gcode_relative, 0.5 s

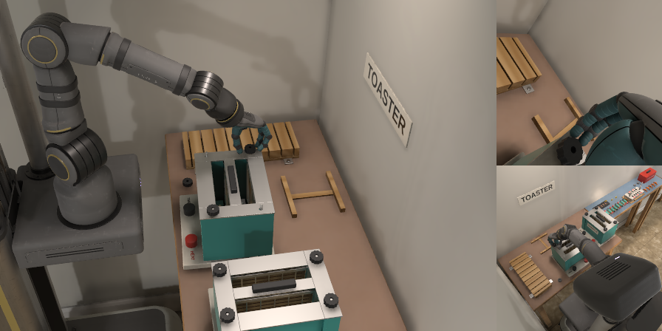R 441 -3 171, -1 0 -100, 97 23 -1, 33, tips 13 16 104, 17 62 105, 4 62 105. Base. Camera 256 -1022 1009, 13 75 -65, 99 -17 0

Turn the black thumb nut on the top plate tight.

G91 G1 X-0.1 Y0.6 Z-0.6 A0.3 B-0.1 C58.2 S33.6
